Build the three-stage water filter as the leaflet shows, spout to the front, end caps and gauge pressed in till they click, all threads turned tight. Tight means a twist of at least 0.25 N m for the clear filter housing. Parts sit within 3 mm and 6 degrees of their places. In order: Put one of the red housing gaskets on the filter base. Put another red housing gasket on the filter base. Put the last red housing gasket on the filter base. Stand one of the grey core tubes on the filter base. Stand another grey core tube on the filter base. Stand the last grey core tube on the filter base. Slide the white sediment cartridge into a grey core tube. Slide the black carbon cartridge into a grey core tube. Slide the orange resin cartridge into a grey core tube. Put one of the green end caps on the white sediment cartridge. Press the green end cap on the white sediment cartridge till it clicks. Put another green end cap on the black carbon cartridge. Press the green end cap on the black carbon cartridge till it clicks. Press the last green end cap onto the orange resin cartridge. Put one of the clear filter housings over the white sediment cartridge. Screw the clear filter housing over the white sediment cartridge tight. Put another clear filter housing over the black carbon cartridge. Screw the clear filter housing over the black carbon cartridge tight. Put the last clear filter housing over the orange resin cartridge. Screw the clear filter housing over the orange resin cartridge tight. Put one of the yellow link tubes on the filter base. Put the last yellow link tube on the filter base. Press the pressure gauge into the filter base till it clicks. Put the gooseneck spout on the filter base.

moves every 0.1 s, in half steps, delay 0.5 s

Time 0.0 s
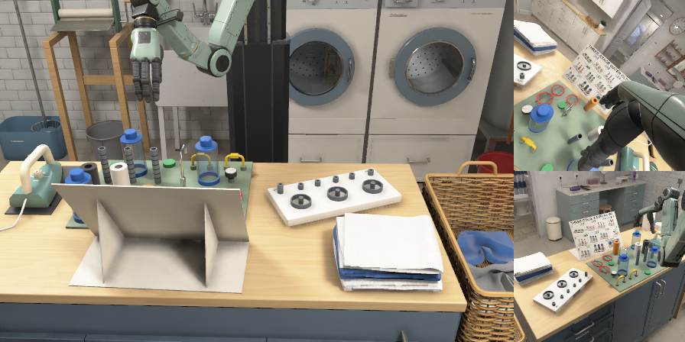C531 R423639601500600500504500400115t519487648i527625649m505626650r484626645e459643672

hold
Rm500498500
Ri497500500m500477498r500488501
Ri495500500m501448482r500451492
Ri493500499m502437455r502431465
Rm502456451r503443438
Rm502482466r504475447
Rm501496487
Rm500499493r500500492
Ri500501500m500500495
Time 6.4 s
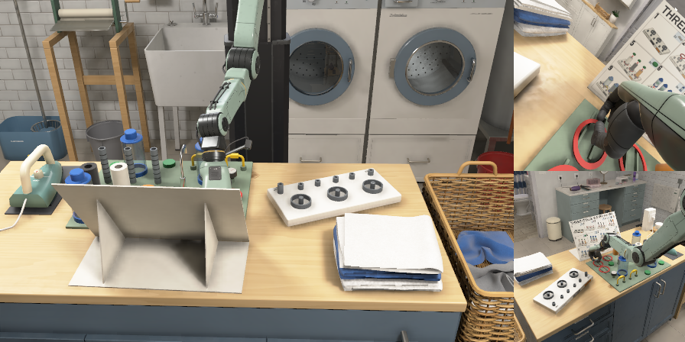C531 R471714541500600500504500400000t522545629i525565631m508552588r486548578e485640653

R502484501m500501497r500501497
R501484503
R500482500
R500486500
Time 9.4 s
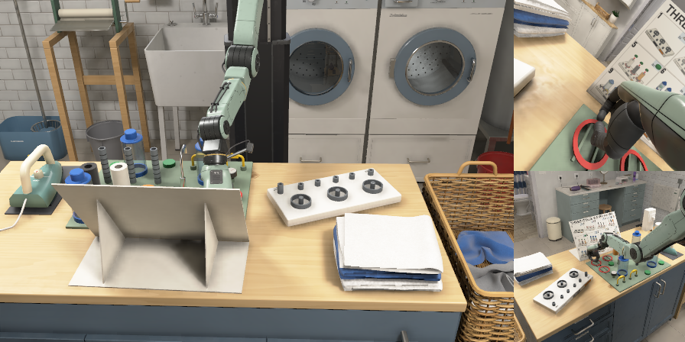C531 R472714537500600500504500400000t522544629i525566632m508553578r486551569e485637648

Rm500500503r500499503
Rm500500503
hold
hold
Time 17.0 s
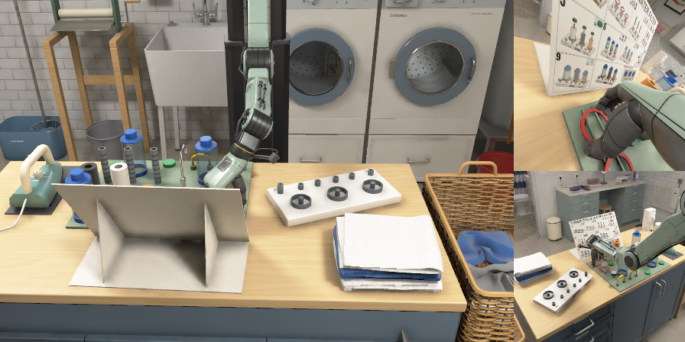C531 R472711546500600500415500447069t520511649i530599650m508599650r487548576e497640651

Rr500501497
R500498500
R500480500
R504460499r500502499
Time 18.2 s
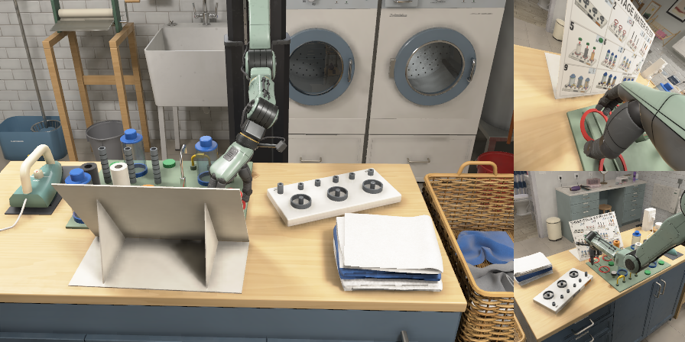C531 R479703546499600500420499440069t520511649i530599650m508599650r486552567e500643654

R607490521502464501500
R607492523502464501500
R606496524502464501500
R603496526502464501500
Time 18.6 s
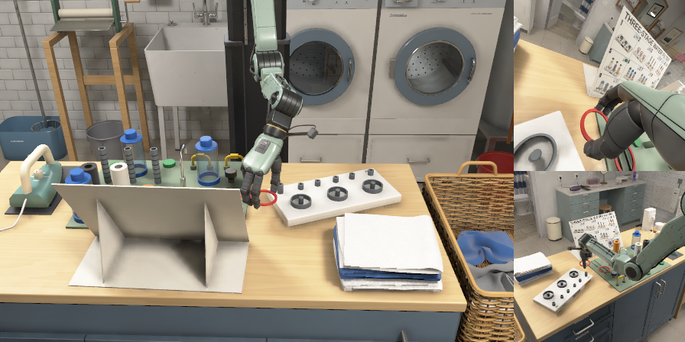C531 R502699549497600500439498421069t520511649i530599650m508599650r486552567e506647661

R605498528500462500500
R605500528500462500500
R603502532502464501500
R603500534502466501500
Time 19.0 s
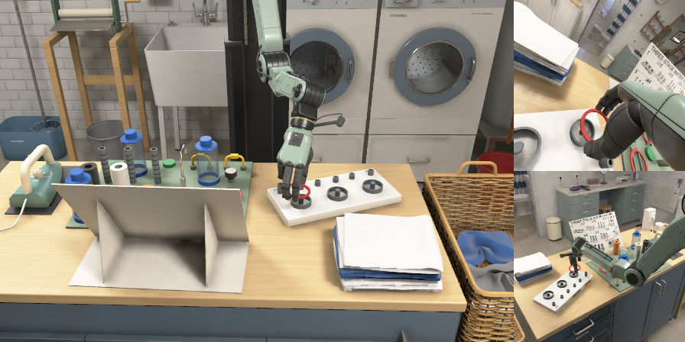C531 R525697553496600500463498407069t520511649i530599650m508599650r486552567e511648666

R601500538502466501500
R599500539502464501500
R587510537502468501500
R570520531500476500500
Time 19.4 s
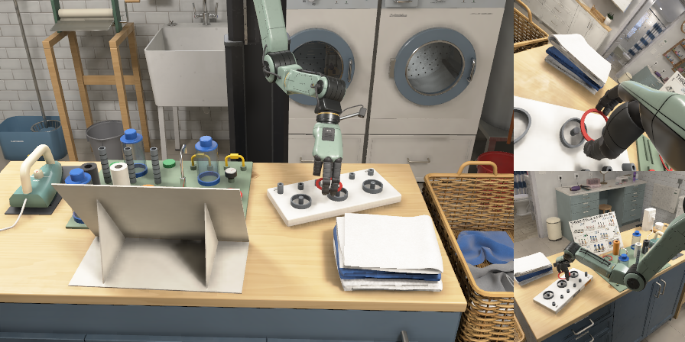C531 R548696559494600499491498400069t520511649i530599650m508599650r486552567e516649669

R541528516501486498500
R515530505
R500520500
hold
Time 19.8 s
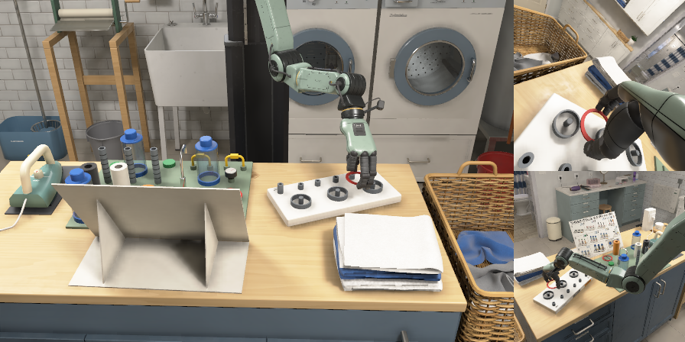C531 R571696567493600498518499402069t520511649i530599650m508599650r486552567e522649671

hold
hold
hold
hold
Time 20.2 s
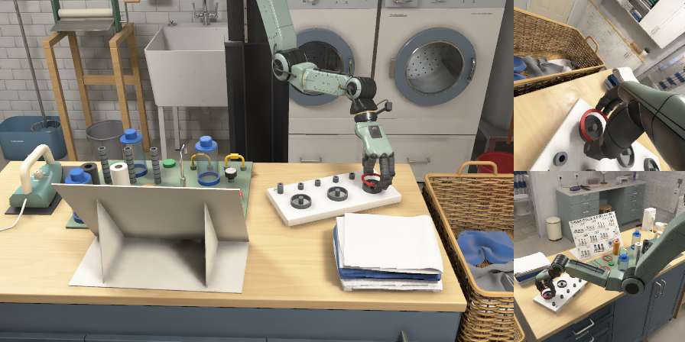C531 R581702572493600498530500404069t520511649i530599650m508599650r486552567e524649672

hold
hold
hold
R498504499501500498500
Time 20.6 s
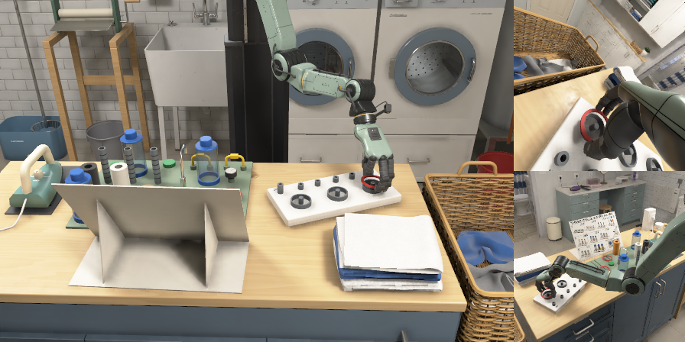C531 R581703572493600498529500404069t520511649i530599650m508599650r486552567e524649672

R496506499501500496500
R498508499
R498506499499500497500
R498504499
R496504501
hold
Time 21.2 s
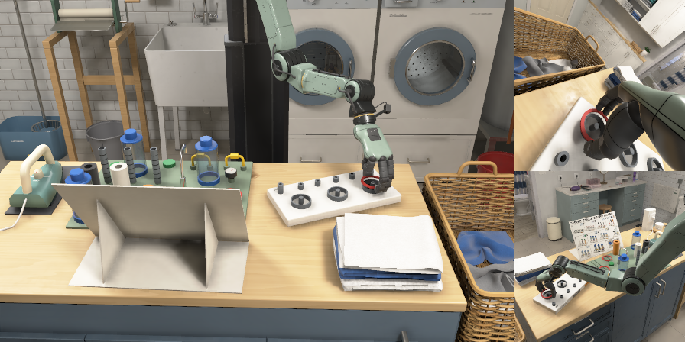C531 R580703572494600498529500404069t520511649i530599650m508599650r486552567e524649672

R498504499501500496500
R498508499503500491500t499510500i500494500
R496510499504500489500
R496506499503500492500
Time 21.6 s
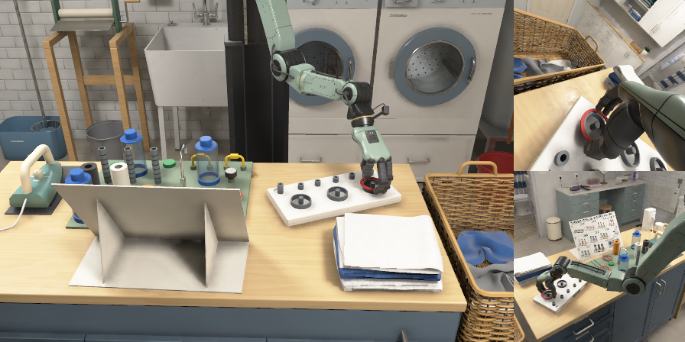C531 R580705571496600498529499404069t520511649i530599650m508599650r486552567e523649673

hold
hold
hold
hold
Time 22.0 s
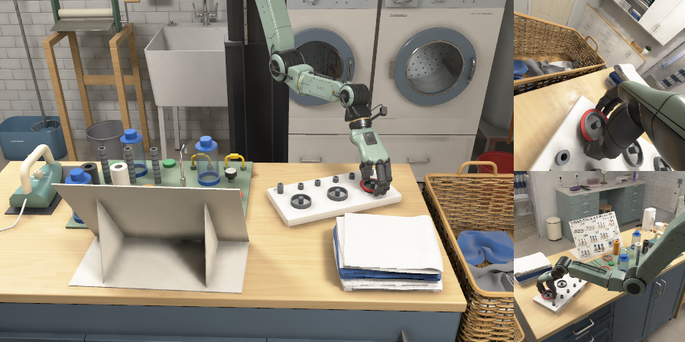C531 R580706571500600499529499404069t519511649i531599650m508599650r486552567e522649673

R500500500500502500500t500505500i500497500m500498500
R500500500500504500500t500499500i500499500m500499500
Ri500501500m500501500
R500500500500504500500
Rt499500500i500502500m500502500
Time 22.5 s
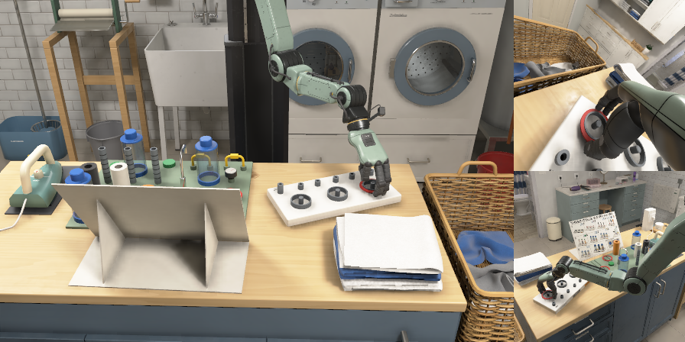C531 R580706571502600500529499404068t519511649i531599650m508598650r486552567e521650673

R500500500500504500500t500499500m500502500
Rt500495500i500505500m500506500r500500501
R500500500500504500500t500492500i500509500m500512500r500498505
Rt500494500m500512500r500497508
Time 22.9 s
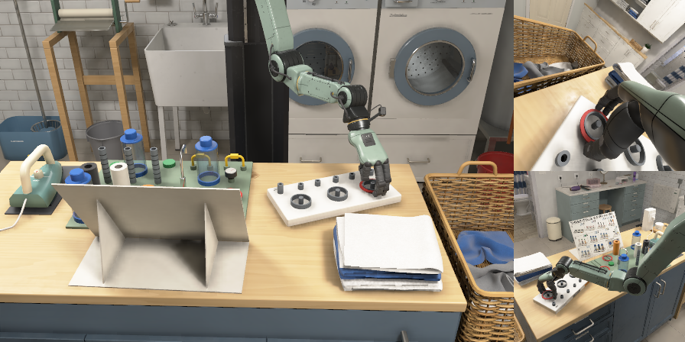C531 R580706571502600500527499404071t519509649i531599650m508599650r486552567e521650673

Rt500498500m500509500r500497508
Rm500503500r500499506
Rm500498500r500500504
R500496500t500498500i499503500m500499500
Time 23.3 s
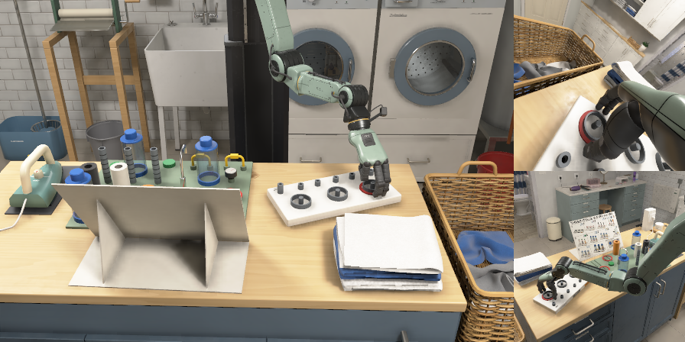C531 R580706571502600500524499403079t519506649i531604650m508604650r486552568e521650673

R498478499m500499500
R490460499500498500500r500500501
R458460498500490500500
R425472495500484500500
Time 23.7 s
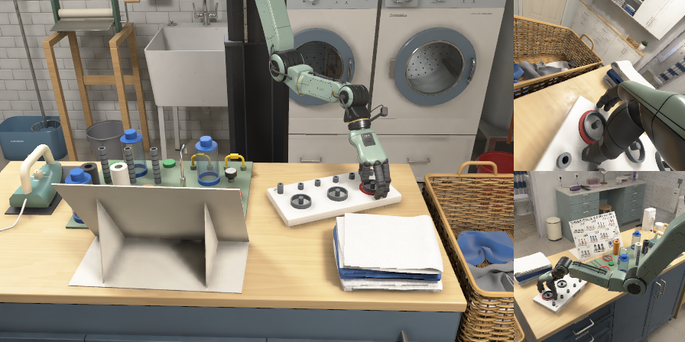C531 R580706571502600500524499403090t519502649i531609650m508614650r487548578e522650673

R401484493500482500500
R392492494500480500500
R392494494500478500500
R394494495499478502500
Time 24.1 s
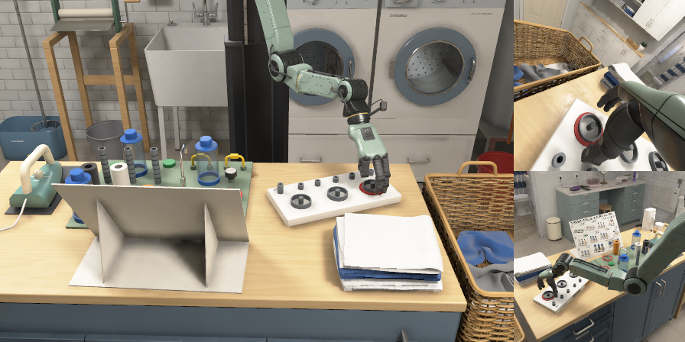C531 R578700571503600500525499403093t519500649i530612650m508613650r487549580e521650673

R393496496501480503500
R391498496501480503500
R392498494499480502500
R392498494499480502500
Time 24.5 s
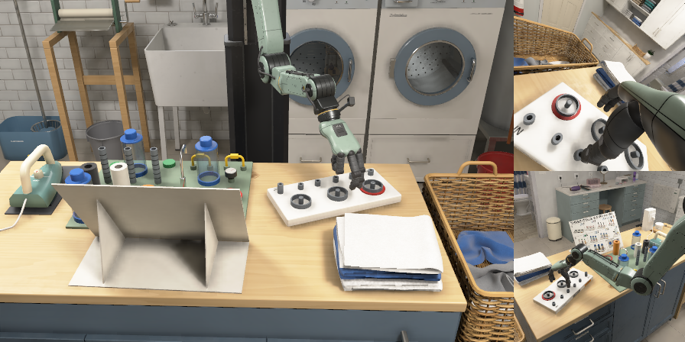C531 R556697570503600500539499408093t519500649i530612650m508613650r487549580e512653676

R391500496501480503500
R393502496501480503500
R393506496501480503500
R393506496501480503500
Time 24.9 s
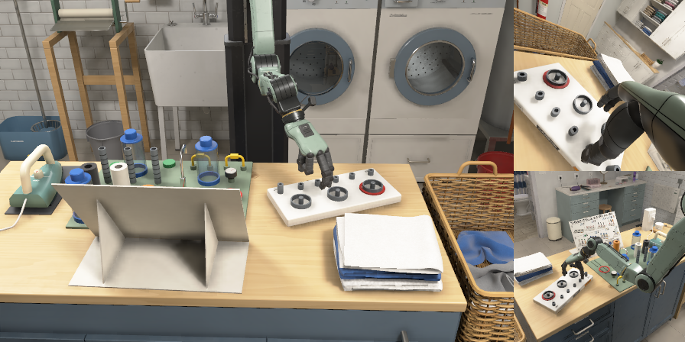C531 R532696569502600499554498416093t519500649i530612650m508613650r487549580e503654677

R392510500501480503500
R393512503500480500500
R400518507502482501500
R410526509501484503500
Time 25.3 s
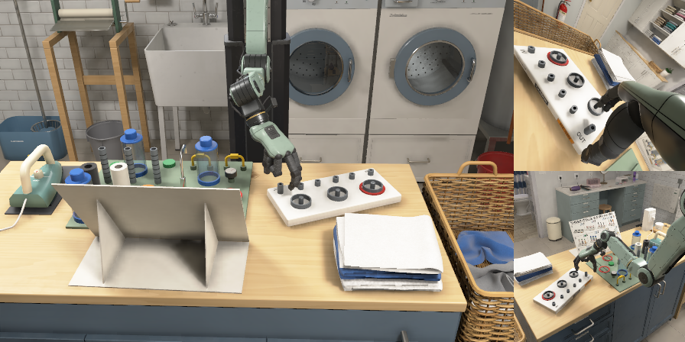C531 R509696568501600499566498425093t519500649i530612650m508613650r487549580e495652673

R440534507501488503500
R471536503
R491524501
R500506500499500502500
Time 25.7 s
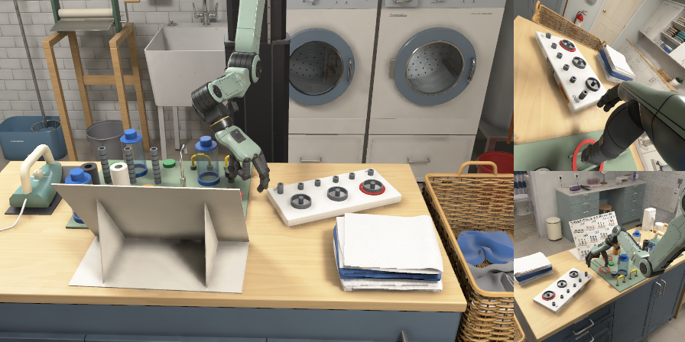C531 R485699569501600499577498436093t519500649i530612650m508613650r487549580e486649667

hold
hold
hold
hold
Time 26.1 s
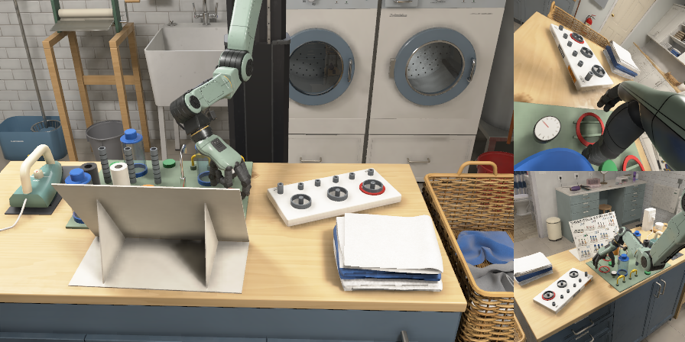C531 R473706570501600500582499442093t519500649i530612650m508613650r487549580e479645662

R500510500t500502500i500499500m500496500
R502520501t500503500i500497500m500495500
R502524501t500503500m500495500
R500520500t500503500i500497500m500495500
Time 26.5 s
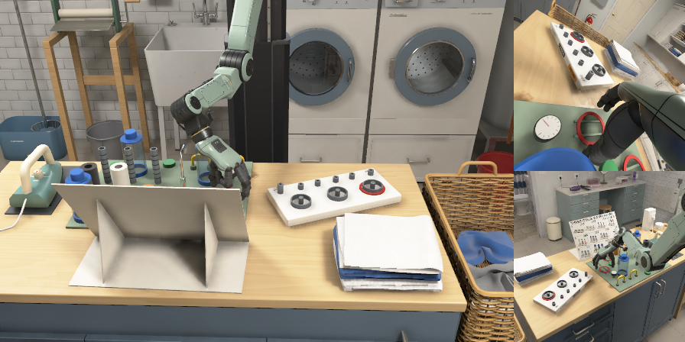C531 R474706570500600500582500442093t519500649i530612650m508613650r487549580e479645663

R500512500t500503500i500497500m500495500
Rt500503500i500497500m500495500
Rt500503500i501497500m500495500
R499500502t500503500i501497500m500495500
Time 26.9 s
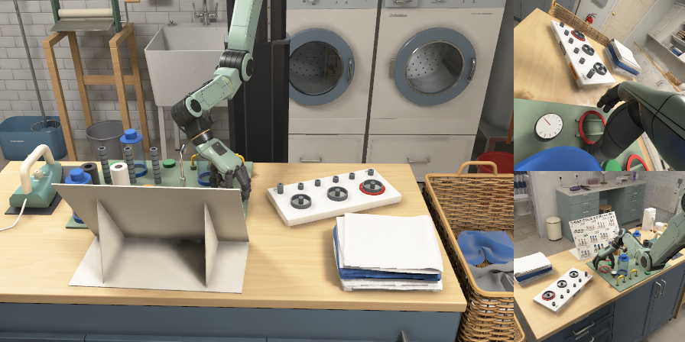C531 R474709570500600500582500442088t519502649i530610650m508609650r487549580e479645662

Rt500503500i500497500m500495500
Rt500503500i500497500m500495500
Rt500499500i500497500m500499500
Ri500496500m500501500
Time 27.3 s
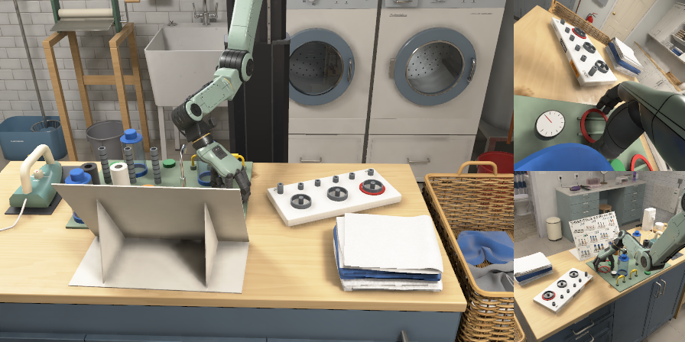C531 R474711570500600500582500442080t519506649i530607650m508602650r487549580e479645662

Ri500496500
Ri500496500
Ri500496500
Ri500495500
Ri500500499
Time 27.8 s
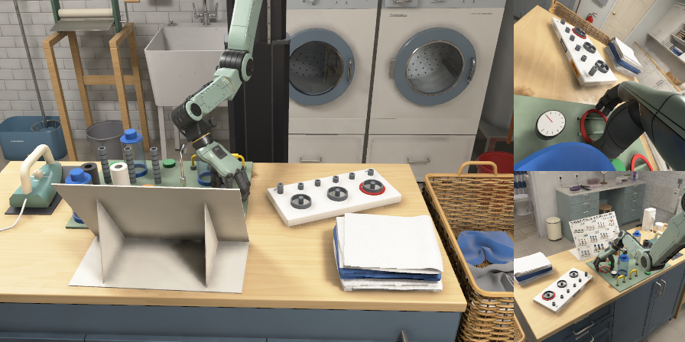C531 R474711570500600500582500442073t519507649i531602650m508598650r487549580e479645662

Rt500505500i500500499m500498500r500500499
Rt501509500i499498500m500496499r500500496
Rt501511500i499495500m500495499
Rt501509500r500500496
R500498500t500510500i500493500m500494500r500500497
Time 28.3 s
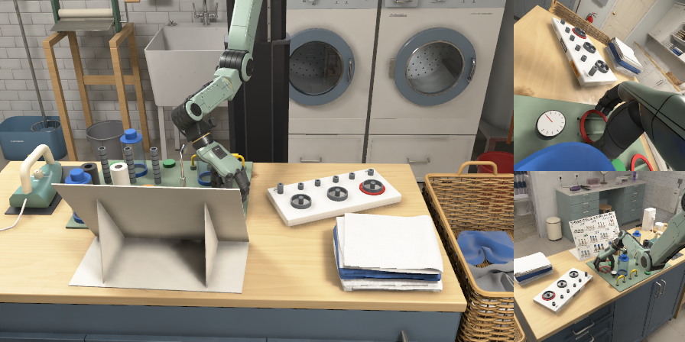C531 R474711570500600500582500442072t519506649i531597650m508599650r487549580e479645662

R500482500r500500497
R503462499r500501497
R522452497500504500500m500495499r500501497
R549452494499510502500
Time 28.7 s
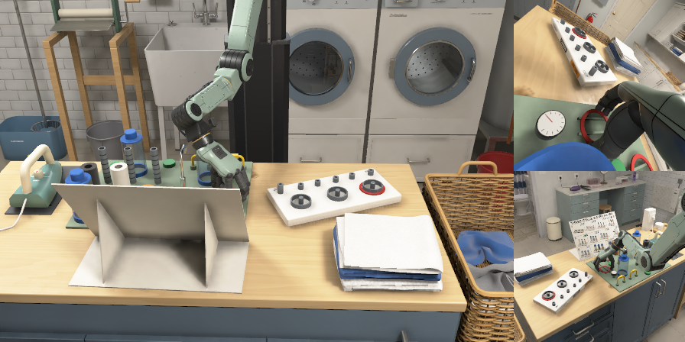C531 R474711570500600500582500442069t520509649i531597650m508597650r487549576e479645662

R575458492499516502500t501511500r500501497
R593468490499522502500
R599476490499524502500
R600478493499524502500r500501498
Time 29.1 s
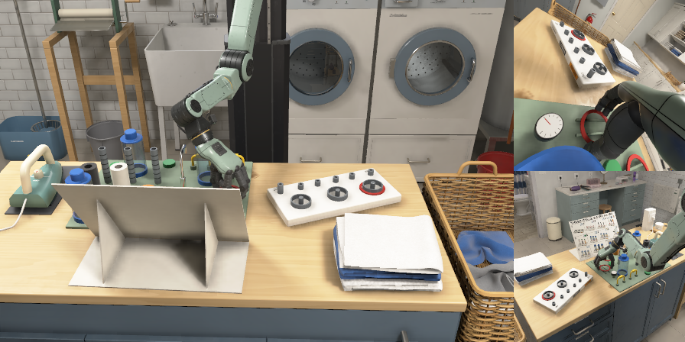C531 R474707570500600500582500442069t519508649i531596650m508596650r487549573e479645663

R602482493497524501500
R602486493497522501500
R602490493497522501500
R602494493497524501500
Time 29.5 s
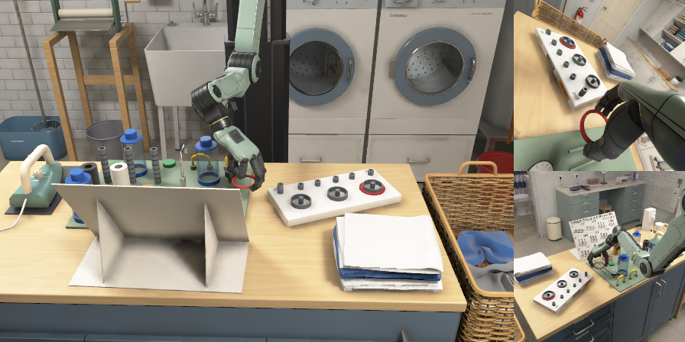C531 R489698568498600499574501433069t519508649i531596650m508596650r487550569e487649668

R604500494497524501500
R603502492497522501500
R603506492496522501500
R601510491496524501500
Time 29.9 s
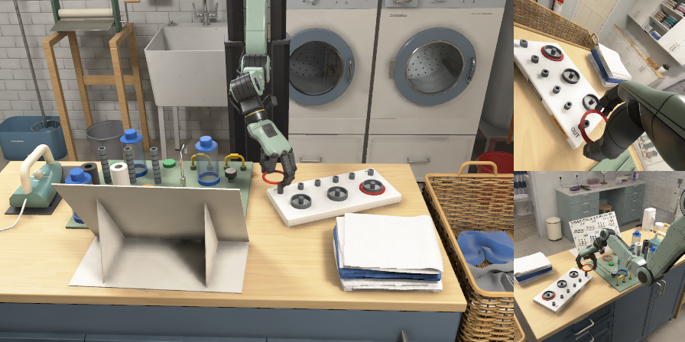C531 R511694566496600499561502420069t519508649i531596650m508596650r486551567e496652672

R583524493497520501500
R561534494497514501500
R534534495498508499500
R511530500
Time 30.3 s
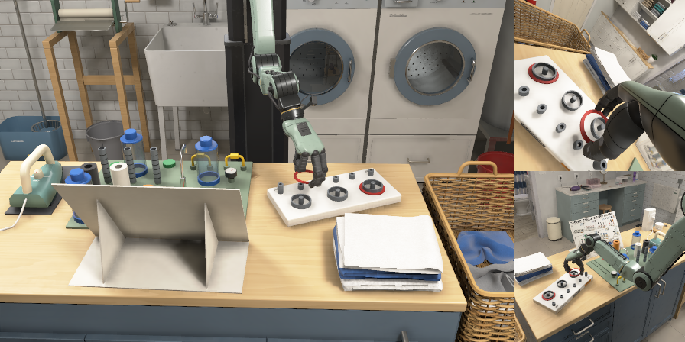C531 R533694565494600499545502411069t519508649i531596650m508596650r486551567e505652674

R499518502498500499500
R497506501
hold
hold
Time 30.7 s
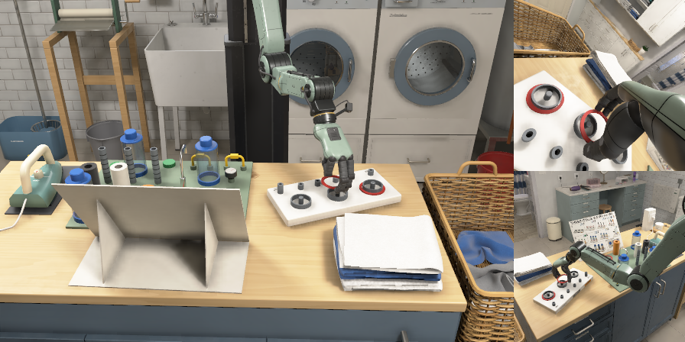C531 R552699563493600498531500405069t519508649i531596650m508596650r486551567e513651672

hold
hold
hold
hold
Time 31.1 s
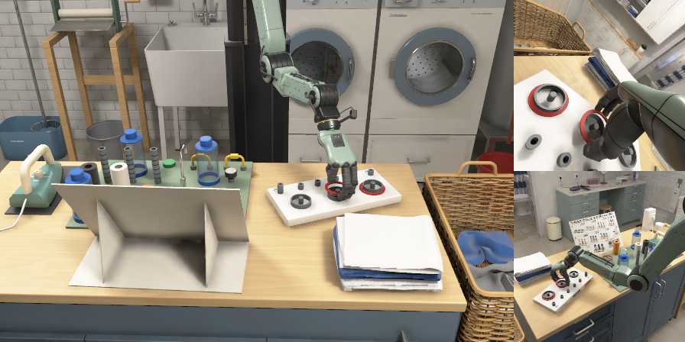C531 R553703563493600497530500405069t519508649i531596650m508596650r486551567e513651672

hold
R499504497501500498500
R499508496503500497500
R499508496
R501506498
R498504499
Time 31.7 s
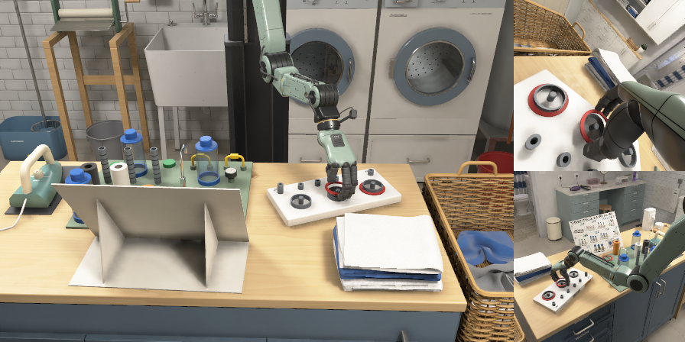C531 R553703563493600497530499405069t519508649i531596650m508596650r486551567e513651672

R496504501
R496504501
R498504499501500496500
R498508499503500491500
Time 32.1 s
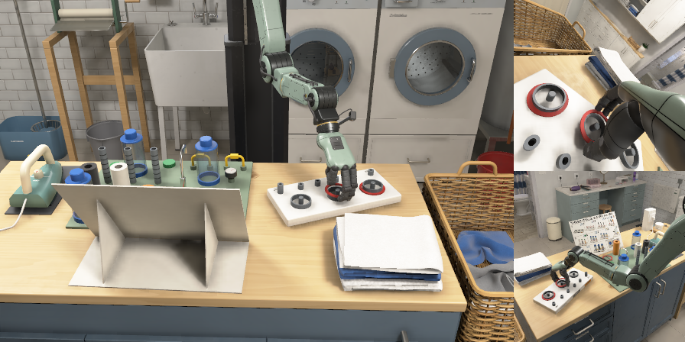C531 R553704562494600499530500405069t519508649i531596650m508596650r486551567e513650671

R496508499502500488500
R498504499501500492500
hold
R500502500
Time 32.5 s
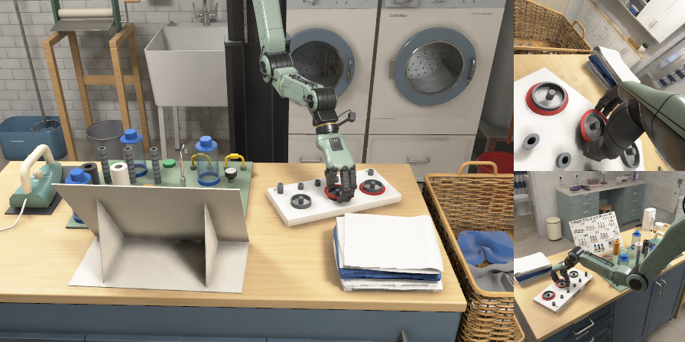C531 R553705562495600499530500405069t520508649i531596650m508596650r486551567e513650671

hold
hold
R500500500502502501500t500506500i499497500m500498500
R500500500502504501500t500499500i500499500m500499500
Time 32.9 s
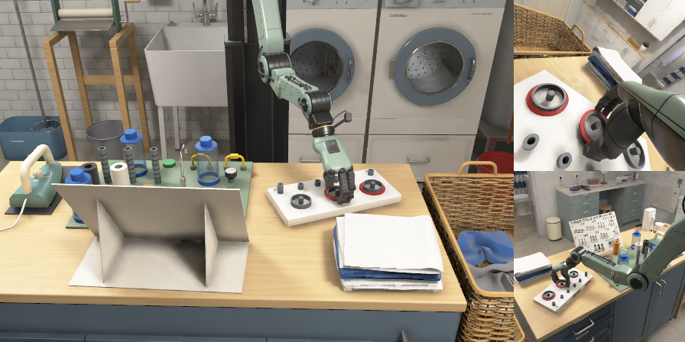C531 R553706562501600500530500405069t520508649i531596650m508596650r486551567e512651671

R500500500500504500500i500501500m500501500
R500500500500504500500
Rt500499500i500501500m500502500
R500500500500504500500i500502500
Rt500495500i500505500m500506500r500500501
R500500500500502500500t500493500i500511500m500513500r500498506
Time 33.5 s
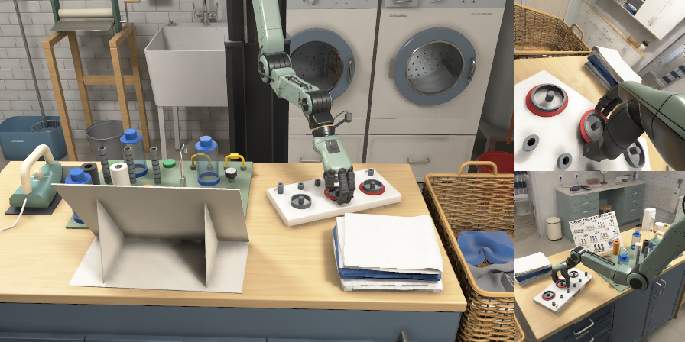C531 R553706562501600501528500404070t520507649i531596650m508596650r486551567e512651671

Rt500495500i500510500m500515500r500497508
Rt500499500m500512500r500497508
Rr500499506
Rt500502500m500498500r500500504
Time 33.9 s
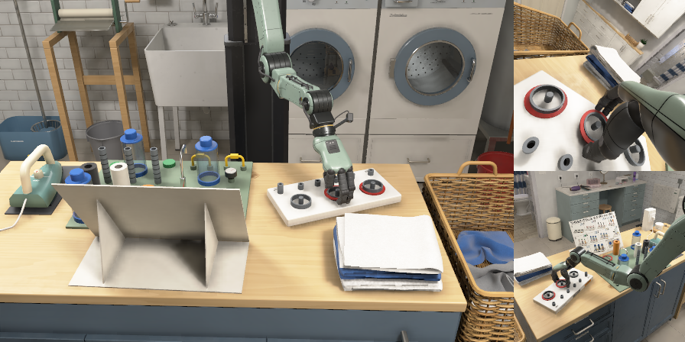C531 R553706562501600500526500403073t520506649i531598650m508598650r486551567e512651671

Rt500502500m500495500
Rr500500501
R499492502500502500500t500499500i499503500m500499500r500500501
R497472501m500501500
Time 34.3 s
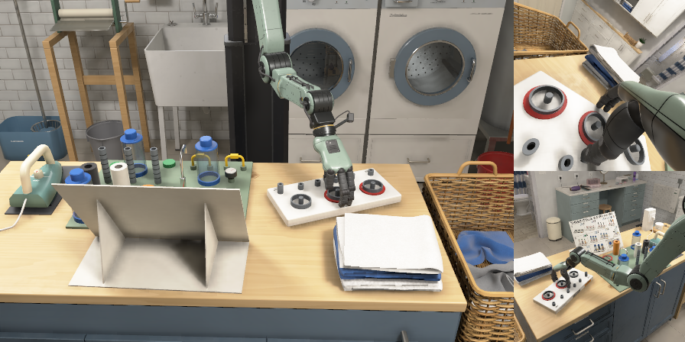C531 R553706562501600500525500403092t520500649i531609650m508613650r487548575e512651671

R482456498500506500500
R448458492502516501500
R417470488502526501500
R401480486502532501500
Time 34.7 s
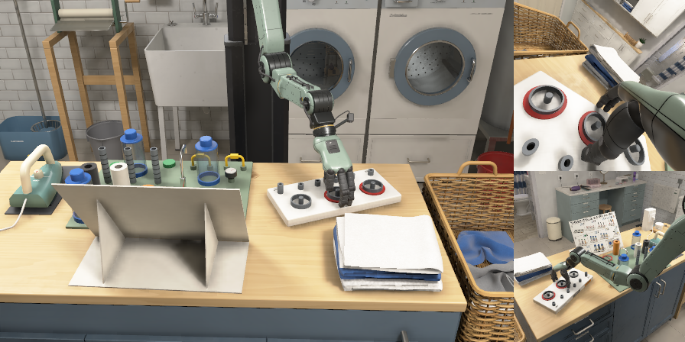C531 R553706562501600500525500403089t520502649i531609650m508611650r487548579e512651671

R393488486502536501500
R391492483502538501500
R393492484501536503500
R393492484501536503500
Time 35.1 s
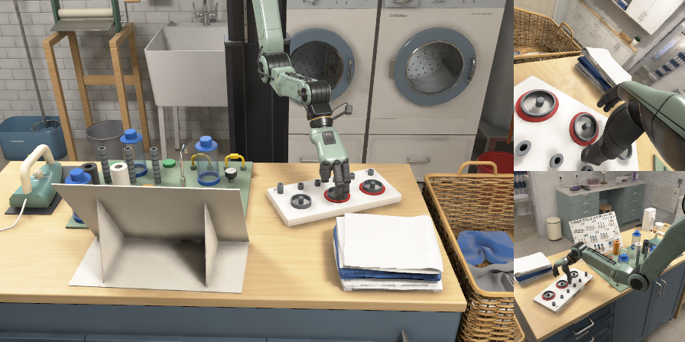C531 R547699561501600500519500402092t520501649i530612650m508612650r487548580e511651672

R391496485499538502500
R391500485499538502500
R391506483499536502500
R391510483499536502500
